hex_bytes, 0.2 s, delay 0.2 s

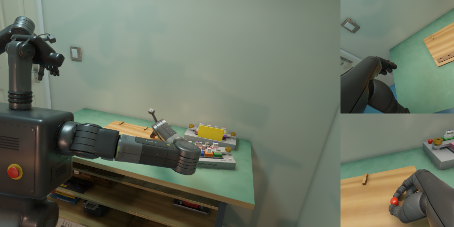R -44 562 1165, -52 71 48, 68 0 74, 5, tips 15 33 124, 16 61 126, 6 45 65, -10 42 57, -22 42 52. L -530 238 1028, 0 100 0, -14 0 -99, 96, tips 15 12 123, 21 -106 124, 4 -106 125, -13 -107 122, -28 -104 102. Base. Camera 598, 3 34 94, 100 -9 0

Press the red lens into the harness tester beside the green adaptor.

7D6805831800800800FFF800800800800800800800800800800800800800800800800800800800800800000800800800800800800800800800800800800800800800800800800
